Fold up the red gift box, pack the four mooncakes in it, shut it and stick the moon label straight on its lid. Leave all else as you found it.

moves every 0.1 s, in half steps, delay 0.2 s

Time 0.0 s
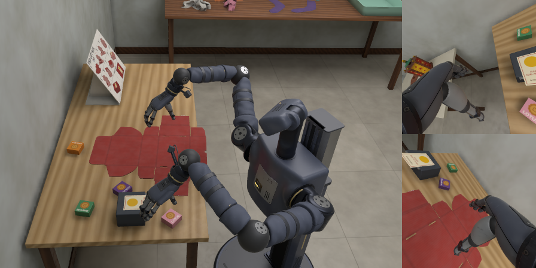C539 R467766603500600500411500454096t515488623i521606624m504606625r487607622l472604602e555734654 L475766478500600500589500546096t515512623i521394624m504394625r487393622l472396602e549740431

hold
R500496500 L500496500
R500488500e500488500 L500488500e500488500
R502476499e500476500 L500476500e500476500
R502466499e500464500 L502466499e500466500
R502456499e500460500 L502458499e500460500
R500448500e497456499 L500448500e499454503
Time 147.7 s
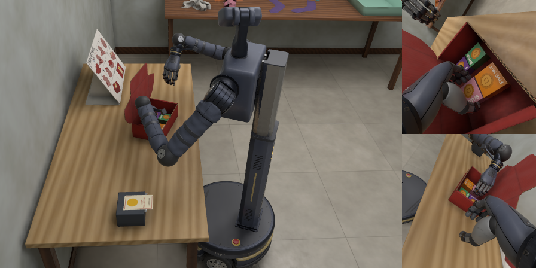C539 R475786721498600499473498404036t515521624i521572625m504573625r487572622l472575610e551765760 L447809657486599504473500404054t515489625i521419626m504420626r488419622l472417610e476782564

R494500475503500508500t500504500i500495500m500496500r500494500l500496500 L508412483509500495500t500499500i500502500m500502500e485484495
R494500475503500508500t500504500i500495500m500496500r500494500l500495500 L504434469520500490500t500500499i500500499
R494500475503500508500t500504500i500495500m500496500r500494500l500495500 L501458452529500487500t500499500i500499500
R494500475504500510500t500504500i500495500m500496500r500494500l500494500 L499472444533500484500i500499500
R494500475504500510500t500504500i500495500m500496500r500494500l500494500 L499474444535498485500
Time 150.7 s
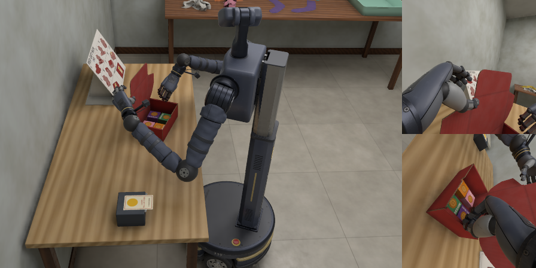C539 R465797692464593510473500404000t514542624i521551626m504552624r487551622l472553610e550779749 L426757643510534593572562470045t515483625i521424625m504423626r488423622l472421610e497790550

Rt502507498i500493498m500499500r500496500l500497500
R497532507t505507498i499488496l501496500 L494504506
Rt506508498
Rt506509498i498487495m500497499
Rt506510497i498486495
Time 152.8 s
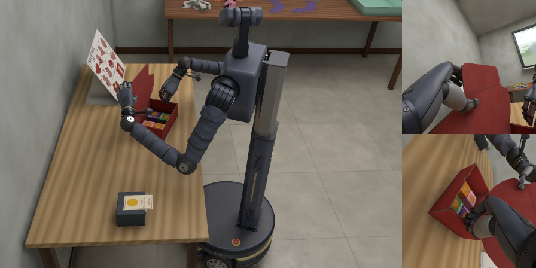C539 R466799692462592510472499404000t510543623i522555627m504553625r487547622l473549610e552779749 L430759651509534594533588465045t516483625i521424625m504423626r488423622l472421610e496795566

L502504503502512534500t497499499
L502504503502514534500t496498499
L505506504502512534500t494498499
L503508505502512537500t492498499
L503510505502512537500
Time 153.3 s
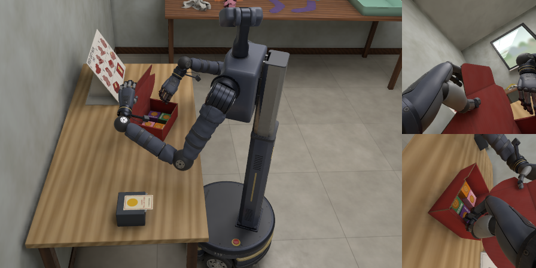C539 R466799692462592510472499404000t510543623i522555627m504553625r487547622l473549610e552779749 L432759651509534594504594466045t519484624i521423625m504423626r488423622l472421610e491794571

L503510505502512537500t490499500
L505512504502512537500t489500500
L505514504502512537500t488500500i502501501
L507518503502514537500t486501499i502502500
L507522503502514537500t486502499i503502500e482488497
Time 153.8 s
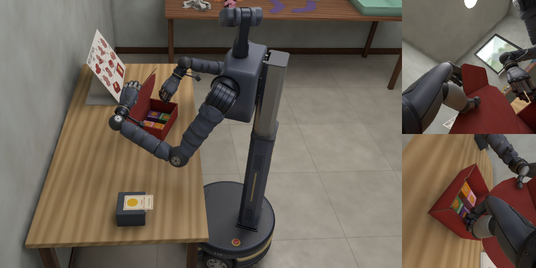C539 R466799692462592510472499404000t509543623i522555627m504553625r487547622l473549610e552779749 L435760650509534594467590471043t520481624i519423625m504423626r488423622l472421610e487792574

L507526503502514537500t486504499i503502500
L506528501502514537500
L504530502501514535500t491506500i503503500
L502528503500512531500t494508500i502504500
L498522504499506510500t496508500
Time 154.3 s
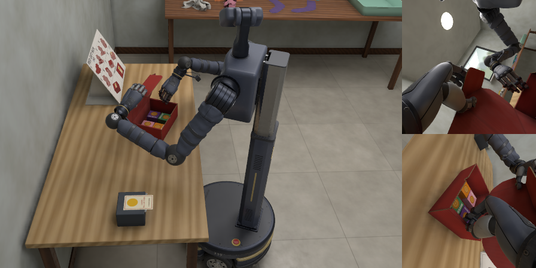C539 R466799692462592510472499404000t509543623i522555627m504553625r487547622l473549610e552779749 L438764649508533594437575479040t510478623i521422626m504423626r488423622l472421610e483789574

L490514504496496486500t498507500i501504499
L486510504495490473500t500506500i501504499
L486510504493488466500t501505500
L487508506494488464500t503504501
L487508506496488463500t507499501i499505500
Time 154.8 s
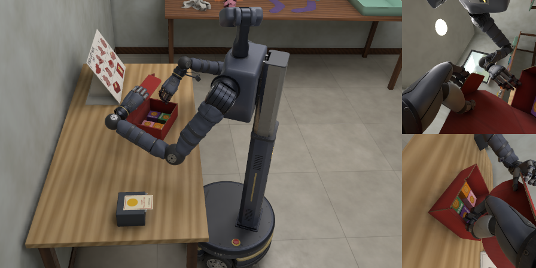C539 R466799692462592510472499404000t509543623i522555627m504553625r487547622l473549610e552779749 L438767649509534594435573480046t506484624i523423625m504423626r488423622l472421610e483790574

L486508504494486464500t507497501
L486508504494486464500t505496500
L486506504494486464500i499505499
L485506507496486463500i499506499
L484508505496486463500
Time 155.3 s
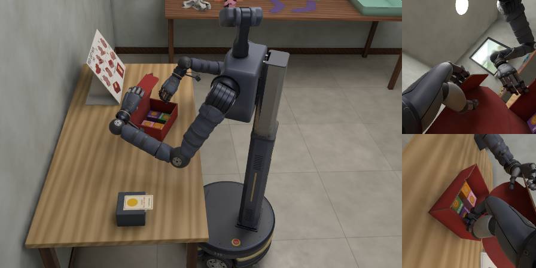C539 R466799692462592510472499404000t509543623i522555627m504553625r487547622l473549610e552779749 L436767650509534594464589471047t514484625i522422626m504423626r488423622l472421610e489793573

L486508504494486464500
L486508504494486464500i499506499
L486508504496486463500e522506482
L486508504496486463500m500502499
L485508498495486465500i499505500
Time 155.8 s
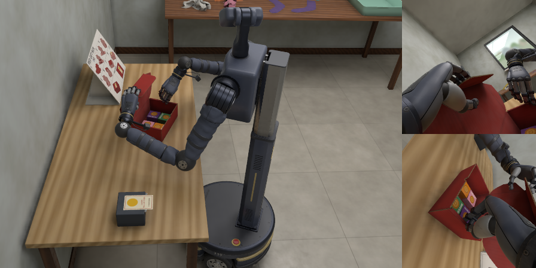C539 R466799692462592510472499404000t509543623i522555627m504553625r487547622l473549610e552779749 L434767650509534594497594466045t514483624i522423625m504422626r488423622l472421610e495796571

L482500476495492477500m500503499
L483490449i499503500r500504499
L483484438m501504499
L486482440
L491490466i500502499m500500501
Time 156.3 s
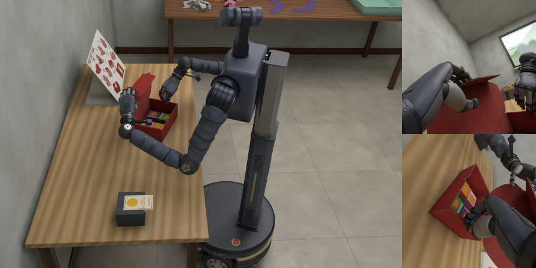C539 R466799692462592510472499404000t509543623i522555627m504553625r487547622l473549610e552779749 L432765645510534593520591464044t514483624i521426625m504423625r488422622l472421610e498795565

L495498491i500498500r500499500
Li501496500m499498500
Lm500499500
L493506500500500500500t501496500i501504500m500505500r500504500l500503500
L488512484500508512500t501495500i500504500m500505500
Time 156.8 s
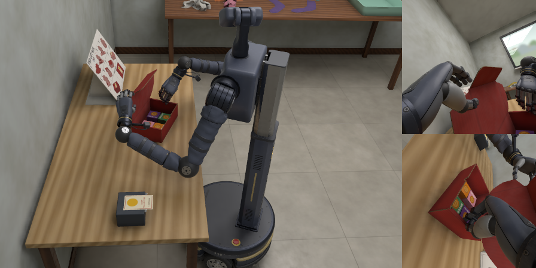C539 R466799692462592510472499404000t509543623i522555627m504553625r487547622l473549610e552779749 L431762637509535593521591464043t514483624i520426625m504424625r488423621l472421610e498794560

L484518467500516523500t500495500i500504500m500505500r500504500l500503500
L480522460499520529500t500496500i500504500m500505500r500504500l500504500
L482522459499522529500t500496500m500505500r500504500
L482522459499522529500t500496500i500504500m500505500r500504500l500504500
L482522459499522529500t500496500i500504500m500505500r500504500l500504500
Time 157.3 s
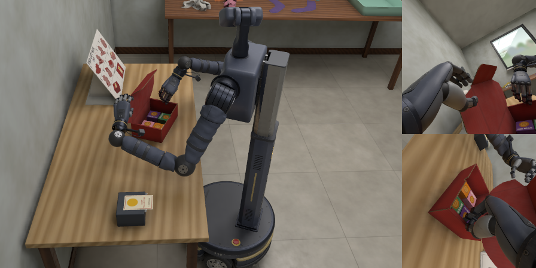C539 R466799692462592510472499404000t509543623i522555627m504553625r487547622l473549610e552779749 L429766631513536592504593463032t515477624i521430625m504430625r488428621l473425610e493792560

L483522461499522529500t500496500i500504500m500505500r500504500l500505500
L482522464498520527500t500496500i500504500m500505500r500504500l500505500
L475522478489512516500t500495500i500504500m500505500r500504500l500506500
L465522493480502503500t500496500i500504500m500505500r500504500l500506500
L459522509474492492500t500495500i500504500m500506500r500504500l500506500
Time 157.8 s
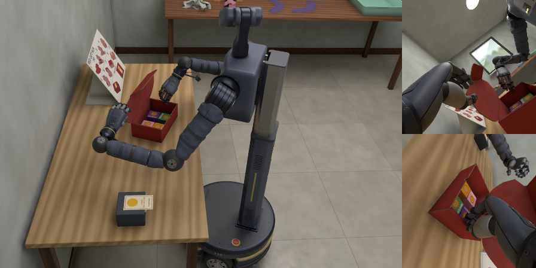C539 R466799692462592510472499404000t509543623i522555627m504553625r487547622l473549610e552779749 L426771619521541589471589466019t515471624i521436625m504438625r488435621l473432610e481784560

L455524518471488487500t500495500i500504500m500506500r500504500l500506500
L453524520470486486500t500495500i500504500m500506500r500504500l500506500
L456524525470486486500t500495500i500504500r500504500l500506500
L471524548479490492500t500495500i500504500r500504500l500505499
L491522569487496498500t500495500i500505500r500504500e492502521
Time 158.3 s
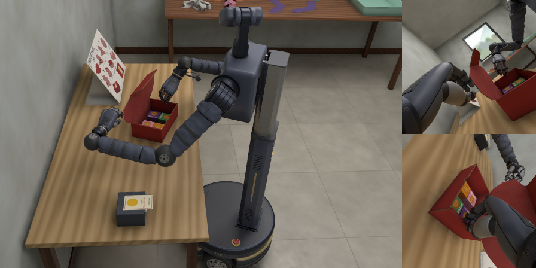C539 R466799692462592510472499404000t509543623i522555627m504553625r487547622l473549610e552779749 L416777620519559579479581445004t515464625i521442625m504447626r488441621l473442610e473778559

L521516548t500496500i500505500r500504500
L545510512500500500500t500496498i500502499m500501499r500504500
L563510487506498499500t500491497i499504498m500502499
L573510485512496497500t500492497i499503498
L577510502518494496500t500496499i500502500
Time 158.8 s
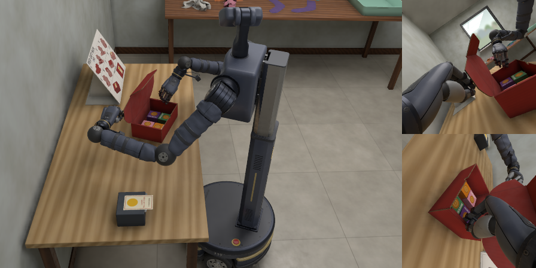C539 R466799692462592510472499404000t509543623i522555627m504553625r487547622l473549610e552779749 L418782629518567572484575435000t515459625i521448626m504450625r488448621l473447609e475780560

L571510524520492495500
L554508537517484497500i500502499
L535504542514474496500
L522502543511466498500
L512500542506464499500
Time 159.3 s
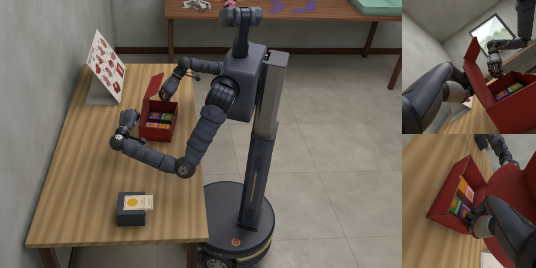C539 R466799692462592510473499404000t508543622i522553626m504554625r487547622l473549610e552779749 L436783632513555583491584446000t515458624i521448625m504450625r488449621l473447609e497792556

L505498542502464499500t501494498i500502499e558518511
L500498538500464500500t501490497i500505499m500502499
L498498534500464500500t502489496i500506498
L495500534500464500500
L493500535500462500500
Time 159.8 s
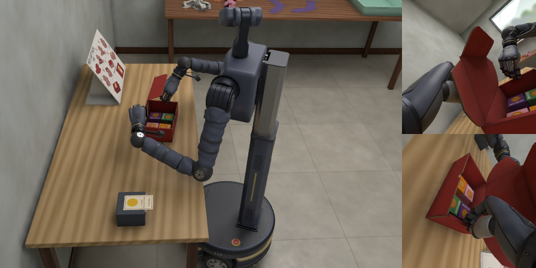C539 R466800692462592510473499404000t508543622i522552626m504554625r487547622l473549610e552779749 L439782642486550585508586450000t514457624i521447625m504450625r488449621l473447609e515799560

L498500527498466501500
L523500491494490499500
L549502453491514496500
L558500434488526496500t501494498i499504499
L555498433491528496500t501498499i499502499m501501499
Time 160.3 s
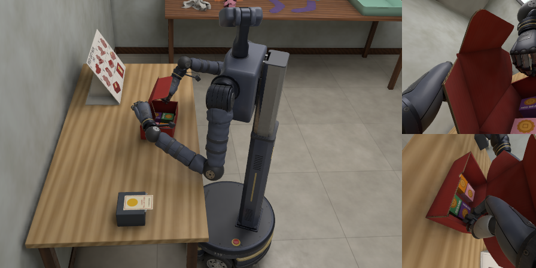C539 R466800692462592510472499404000t507543622i522552626m504554625r487547622l473549610e552779749 L439781646464550579521586454000t514455623i522447625m504450625r488449621l473447609e526800562

L534500460493518497500
L510502489t501494498i499505498m500502499
Lt501490497i499507498m500503499
Li500507498
L493502500500502500500
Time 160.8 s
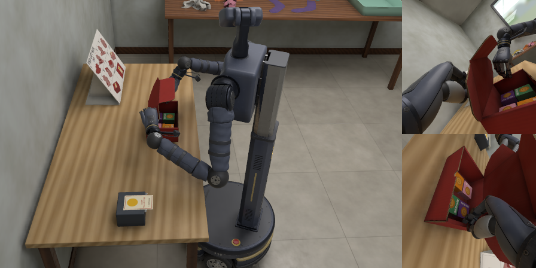C539 R465800692461592510473499404000t506543622i521550626m504555625r487547622l473549610e552779749 L452781632480558579514582444000t515456624i521446625m504450625r488449621l473447609e530795548

L470502478497510499500t501498498i500501498m500497499r499495501l499495501
L444500452492518498500t501511500i500492499m500488500r500491500l499488501
L438498435489522497500t500520501i500487500m500484501r500487500l500486501
L450498430486522497500t500519502i500486501m500485501r501491499l500490500
L475498426480522498500t500511501r500490500l501492499
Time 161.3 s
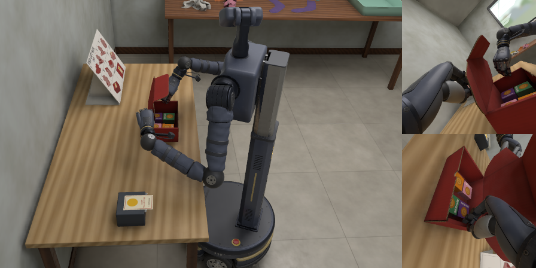C539 R466800692461592510473499404000t506543622i521550626m504555625r487547622l473549610e552779749 L447780626486560579510580441000t515457623i521444625m504445625r487444622l472442610e522793545

L500502432472522501500
L530508465468516501500
L551512499465512501500
L561514519463512502500
L559516522463510502500
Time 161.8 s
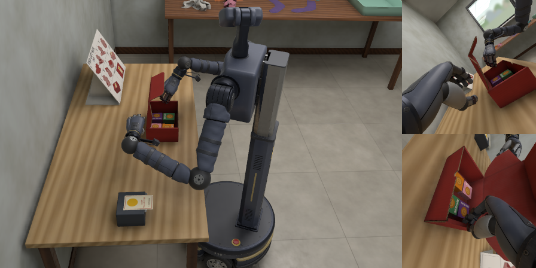C539 R465800692461592510473499404000t506543622i521550626m504555625r487547622l473549610e552779749 L445781608501575566498566425030t515475625i521430626m504431626r488431621l473428609e510783532

L551516532466504502500
L542516545468496506500
L531518558468490508500
L525520567468486508500m500499500
R499528506500500493500 L521520572469486510500
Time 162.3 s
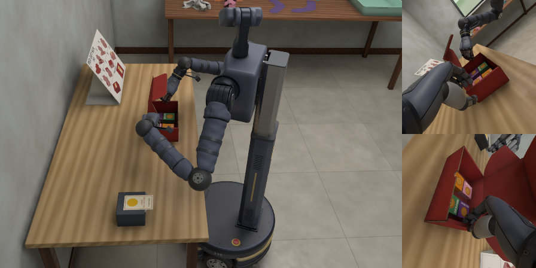C539 R466800692461592510473499404000t506543622i521550626m504555625r487547622l473549610e552779749 L461785614501592538492538408029t515475625i521432626m504432625r488430621l473428609e510776525

L523520571469486510500
L521522567469484510500m500498500e446542583
L517526562471486511500
L510544539483492506500m501500500
L501564516m500501500r500499500
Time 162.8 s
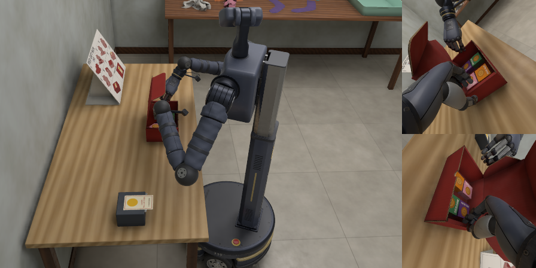C539 R465800692462592511473500404000t506543622i521550626m504555625r487547622l473549610e552779749 L468791630489599509503509400030t515476625i521430626m504431625r488431621l473428609e496781537

L497578502
L496578500l499499500
L496578500
L497572502498500501500
L497546502
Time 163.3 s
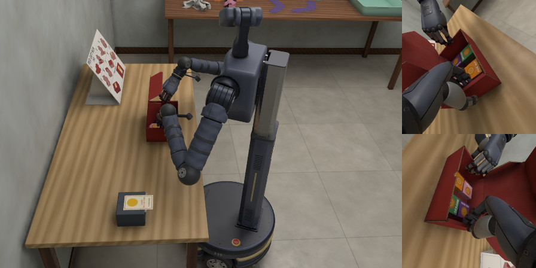C539 R465800692462592511473500404000t506543622i521550626m504555625r487547622l473549610e552779749 L469807635486599501506502400030t515476625i521430626m504431625r488430621l473428609e500786541

Ll500500501
hold
Lm500499500l500501500
L497502502
hold
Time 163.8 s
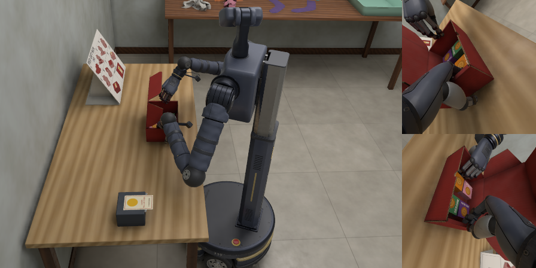C539 R465800692462592511473500404000t506543622i521550626m504555625r487547622l473549610e552779749 L469817635485599501506502400030t515476625i521430626m504431625r488430621l472427610e504786539

Lt500494500i500506500m500505500r500505500l500505500
hold
Lt500494500i500507500m500505500r500505500l500505500
Lt500495500i500507500m500505500r500505500l500505500
Lt500495499i500507499m500505500r500505500l500505500
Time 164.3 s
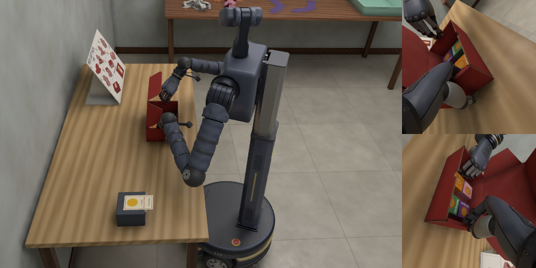C539 R465800692461592511473500404000t506543622i521550626m504555625r487547622l473549610e552779749 L469817635485599501506502400022t515471625i521434626m504434625r488434621l472432609e504786539

Lt500495500i500508499m500505500r500505500l500506500
Lt500495500i500507500m500505500r500505500l500506500
Lt500501500i500501500m500505500r500505500l500506500
L497502502i500500499m500505500r500505500l500506500
Lt500497499i500503499m500501500r500506500l500506500
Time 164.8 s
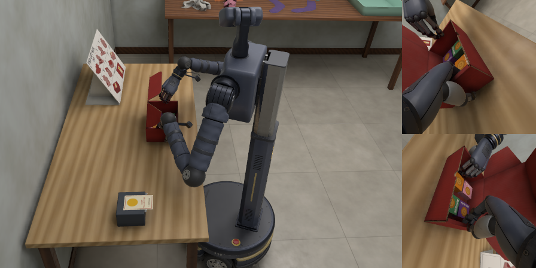C539 R465800692462592511473500404000t506543622i521550626m504555626r487547622l473549610e552779749 L469817635486599501506502400008t515465625i521443626m504442625r488441622l472440609e504786539

Lt501484495i499510497m500502498r500501499
Lt502474490i499515495m501506496r500504498
Lt504467485i499518492m501508495r501505498l502504499
Lr501504498
Lm500507497r501505498
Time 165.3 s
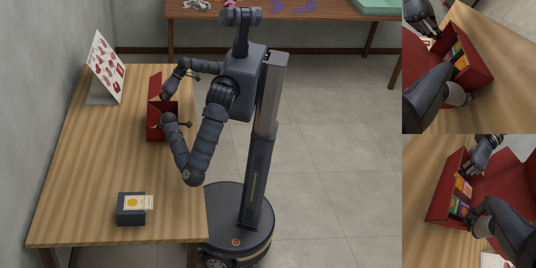C539 R466800692462592511473500404000t506543622i521550626m504555626r487547622l473549610e552779749 L469817635486599501506501400005t515465624i521446626m504445625r487445622l471446610e504786540

Lm500506498r500504498
Lm500505498r500503499
hold
L488504500501504497500
L470504497501514497500i492518492r501504498
L452504499500520500500
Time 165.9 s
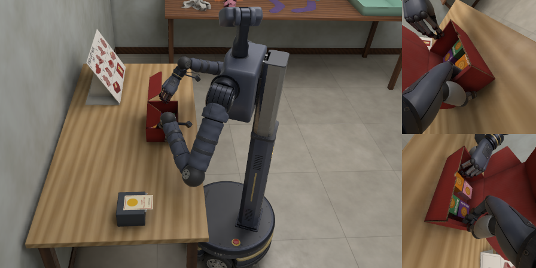C539 R465800692462592510473500404000t506543622i521550626m504555626r487547622l473549610e552779749 L469817635485599501506501400004t517465625i528447625m504446624r487446621l473447610e504787540

L443504500500522500500
L443504503500522500500i501516493
L444502504500522500500
L443502507500522500500
L445504510500522500500t501468486r500503499l500503499
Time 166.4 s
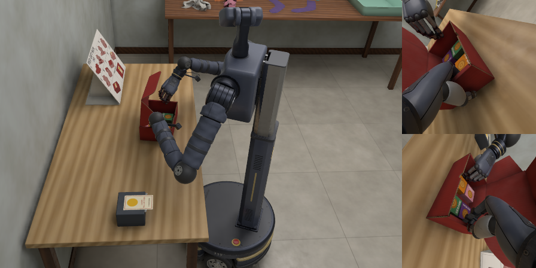C539 R465800692462592511472500404000t505543622i522552626m504555626r487547622l473549610e552779748 L459817635486599503488501401003t517464624i516446625m504446624r488446621l473447610e494783541

L456508509502516499500
L473516505i503517492l499503499
L488526503500500500500
L489536502t502468485m501506497l500502499
L489538502
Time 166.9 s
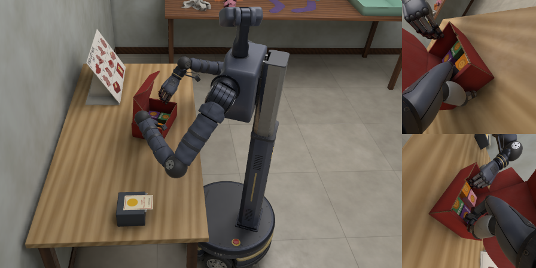C539 R465800692461592511472500404000t505542622i522554627m504554625r487547622l473549610e552779748 L450817637487599506471502404003t517464625i516446625m504446624r487446621l473448610e486781546

L491538501
L490538499
Le511514507
hold
hold
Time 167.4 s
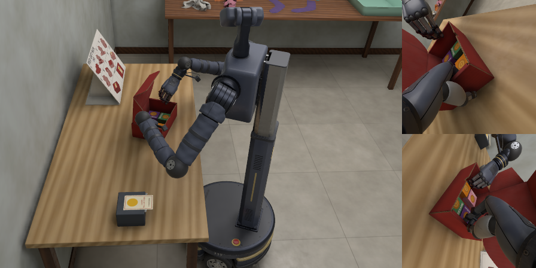C539 R465800692461592511472500404000t505542622i522554627m504554625r487547622l473549610e551779748 L450818637486599507471502404003t517465625i517447624m505447624r487447621l473448609e486781546

hold
R498498504500496493500 L490532499
R497472507 L490526499
R492452510495496496500 L490526499
R492448517491496496500t504507498i499492497r500502500l500501500
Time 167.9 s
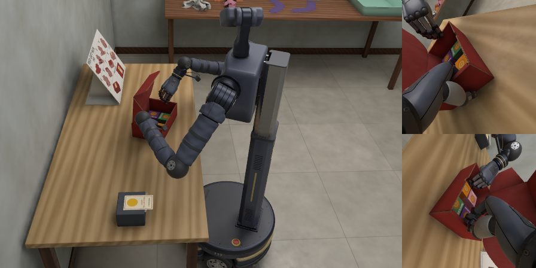C539 R466799692462592511473500404000t507542623i522554627m504554625r487547622l473549610e551779749 L450818637486599507471502404003t517465625i517447624m505447624r487447621l473448609e486782546

R490464530481494493500t504508498i499495498r500504500l500504500
R489482542472494489500
R486490549465496489500
R487492551465496489500
R488494550465496489500
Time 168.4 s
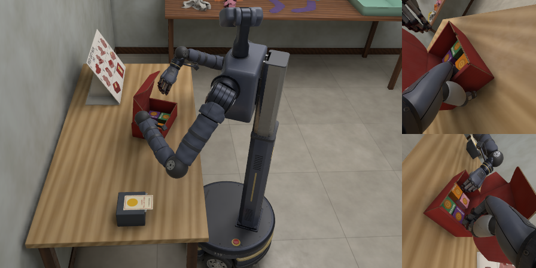C539 R465789698467594497477489403000t512545623i521549625m504554625r487550622l473552610e549774753 L450818637486599506471502404003t517465625i517447625m505447624r487447621l473448609e486782546

R487494548465496489500t504501500i500498499m500498499
R486494546465496489500
R486494546466496491500i500498499
R487494548466496491500t503501499i500498499
R480494548466496491500
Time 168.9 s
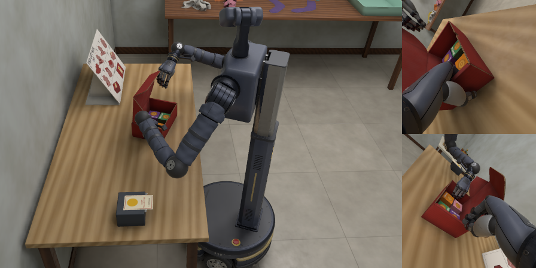C539 R463786710477591464478459411000t512544623i521550625m504554626r487551622l473553610e550774753 L450818637486599506471502404003t517465625i517447625m505447624r487447621l473448609e486782546

R447492544467496497500
R414490539470498505500
R400492529474500507500
R406494516478500506500
R428500479486500504500t502501500
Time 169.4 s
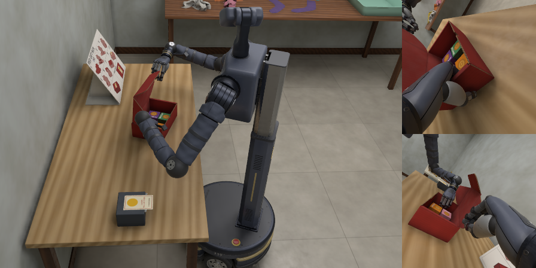C539 R453782721481575437479434428000t512544623i522550625m504554625r487551622l473553610e537775749 L450818637486599506471502404003t517465625i517447625m505447624r487447621l473448609e486782546

R455508446i500499500
R499512453500502500500
R538512481498502501500
R558514495496502500500
R559516489491502501500
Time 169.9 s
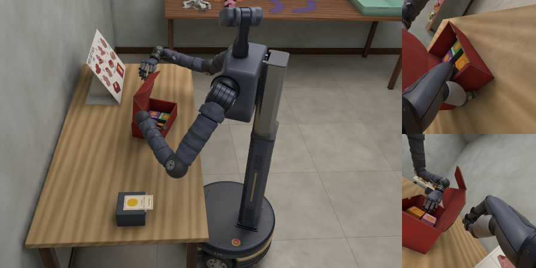C539 R440781714479567429482425436000t512543623i522551626m504554625r487551622l473553610e524775742 L450818637486599506471502404003t517465625i517447625m505447624r487447621l473448609e486782546

R554518476488504503500i499498499
R545518470488504503500
R525512480491502501500
R505506492
hold
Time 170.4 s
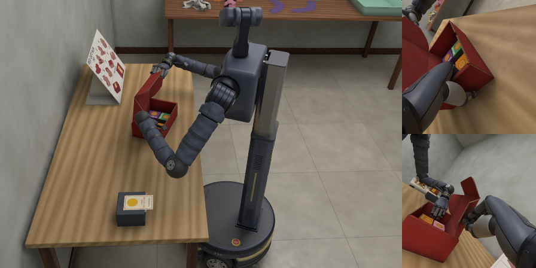C539 R455784709474560424482420443000t512543623i521550625m504554625r487551622l473553610e542784740 L449818637486599506471502404003t517465625i517447625m505446624r487447621l473447609e486782546

Ri500499500
R497504495e505498504
R504504476494508501500
R511506458489520505500
R509506450487526506500
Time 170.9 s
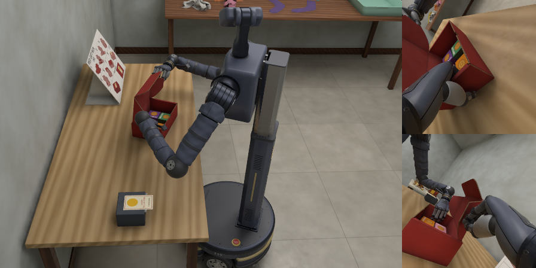C539 R457784708474559423482419444000t512543623i521549625m504554625r487551622l473553610e544785740 L449818637486599506471502404003t517465625i517447625m505446624r487447621l473448609e486782546

R499504453489530505500
R489500460492532503500i500501500
R483496466496532500500
R480494472500532500500
R481496477500534500500t502501499i501500500
